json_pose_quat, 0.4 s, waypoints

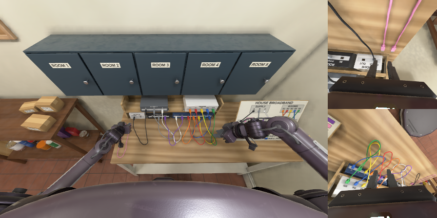R 404 -309 183, 32 32 -89, -70 72 0, 25. L 524 267 81, 74 0 -67, -1 100 0, 28. Base. Head 0 52. Camera 129 -1 769, 61 0 -79, 0 -100 0
{"right": {"position": [0.404, -0.309, 0.183], "rotation": [0.217, -0.367, 0.900, 0.089], "gripper": 0.025}, "left": {"position": [0.524, 0.267, 0.081], "rotation": [0.406, -0.004, 0.914, 0.000], "gripper": 0.028}, "base": [0.000, 0.000, 0.000], "head": [-0.001, 0.907]}

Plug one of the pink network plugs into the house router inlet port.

{"left": {"position": [0.546, 0.266, 0.021], "rotation": [0.405, 0.004, 0.914, -0.002]}}
